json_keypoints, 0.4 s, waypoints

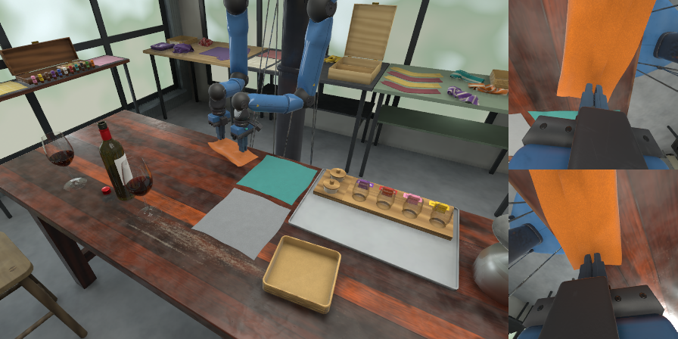R 378 -99 45, 0 0 -100, 97 -24 1, 5. L 404 58 46, 0 0 -100, -99 13 0, 6. Base. Camera 1246 762 724, -64 -49 -59, -60 80 -1
{"right": {"points": [377.8, -98.3, 165.5, 366.0, -95.8, 45.4, 390.7, -101.9, 45.5]}, "left": {"points": [404.2, 58.5, 166.5, 390.8, 60.0, 46.5, 416.6, 56.6, 46.4]}, "base": [0.0, 0.0, 0.000]}

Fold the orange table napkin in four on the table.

{"right": {"points": [388.9, -92.0, 153.6, 376.2, -87.9, 33.6, 402.1, -97.7, 33.7]}, "left": {"points": [431.8, 50.6, 156.5, 418.2, 53.4, 36.5, 445.6, 47.7, 36.5]}}
